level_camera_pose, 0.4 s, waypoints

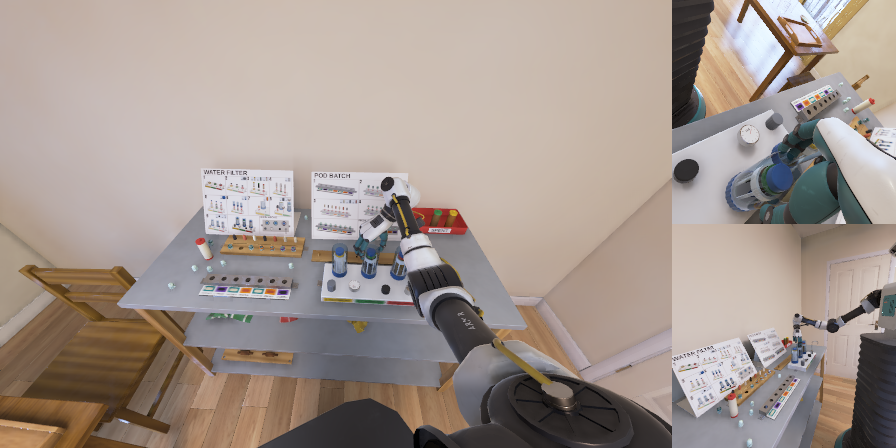R 121 573 530, -1 100 0, -92 -1 -38, 61, tips 15 9 124, 23 85 126, 7 84 126, -10 40 66, -21 39 60. Base. Head -22 40. Camera 723, 0 65 76, 100 0 0
R530643383499600500408499462061t500500500i500500500m500500500r500500500l500500500 B500500500 E500500

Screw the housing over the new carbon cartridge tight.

R531643383500600500407500462054t500505500i500496500m500495500l501500499
